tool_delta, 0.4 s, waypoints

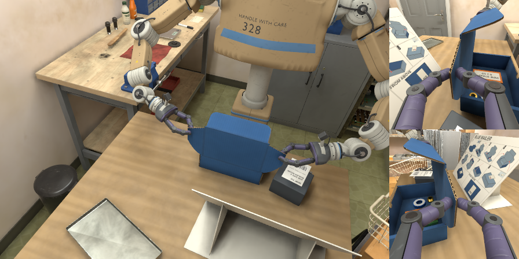R 9 699 750, 77 21 -60, -62 0 -79, 3, tips 0 -11 146, 0 9 147. L 327 699 637, -98 21 4, 4 0 100, 2, tips 0 9 146, 0 -9 147. Base. Camera 887, 3 68 73, 100 -4 0

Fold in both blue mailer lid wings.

R499481498473500505497t500507498i500488495 L499518498527500494498t500486493i500522488 B500500500
